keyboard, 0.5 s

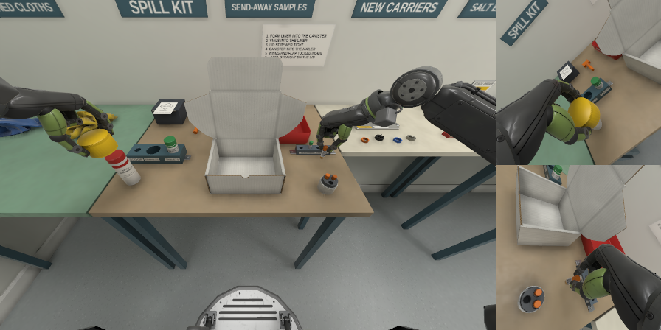R 231 325 388, 1 100 0, -77 0 63, 1, tips 15 36 124, 16 58 125, 7 45 62, -10 43 56, -22 42 51. L -335 229 297, 2 99 10, -16 11 -98, 50, tips 16 -14 124, 24 -80 125, 7 -78 126, -10 -43 56, -22 -42 51. Base. Head 0 46. Camera 1258, 0 72 69, 100 0 0

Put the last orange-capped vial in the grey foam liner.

R> d10 r2 s60 q18 x1 L> x15
